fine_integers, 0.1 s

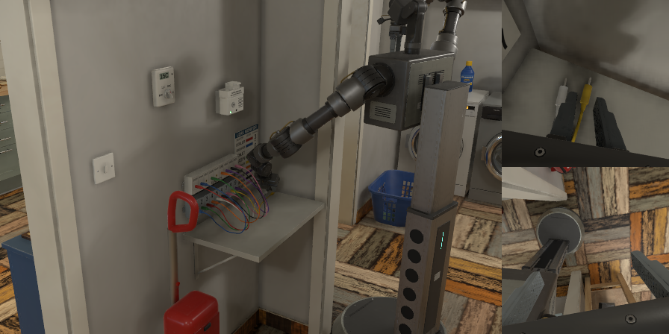R 280 -249 666, 0 0 -100, 34 -94 0, 110. L 574 245 37, 28 -58 -77, -91 -42 -1, 22. Base. Camera -1040 1891 966, 69 -65 -34, -68 -73 0
28028,-24938,66553,30905,5467,1,11000,57352,24548,3674,22353,-14270,8191,2213,0,0,0

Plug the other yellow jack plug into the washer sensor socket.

28037,-24962,66549,30908,5468,1,11000,57542,23563,2206,22382,-14289,8161,2213,-1,0,-1
